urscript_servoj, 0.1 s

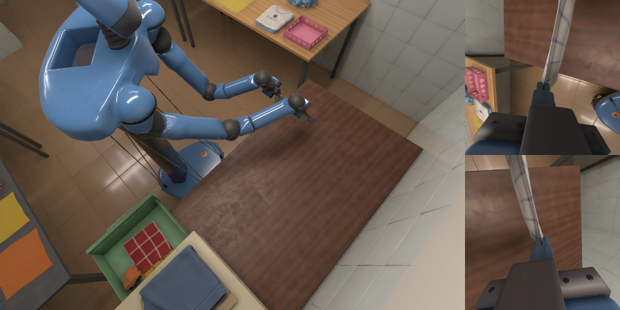R joints -16 47 58 15 -79 -115, 740 28 161, 35 36 -86, 66 56 50, 2. L joints -14 23 99 -22 -101 -45, 624 161 161, 42 28 -86, -66 -56 -50, 2. Torso joints 646. Base. Camera 422 -701 1232, -6 43 -90, 100 -5 -8
servoj([-0.2723, 0.8148, 1.0157, 0.2654, -1.3753, -2.0088]) # right
rq_move(250) # right
servoj([-0.2499, 0.4087, 1.7351, -0.3870, -1.7562, -0.7775]) # left
rq_move(250) # left
set_torso([0.646])
set_base([0.000, 0.000, 0.0000])

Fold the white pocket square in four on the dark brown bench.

servoj([-0.2732, 0.8197, 1.0035, 0.2613, -1.3698, -2.0066]) # right
rq_move(251) # right
servoj([-0.2468, 0.4109, 1.7290, -0.3858, -1.7549, -0.7789]) # left
rq_move(251) # left
set_base([-0.014, -0.016, 0.0268])
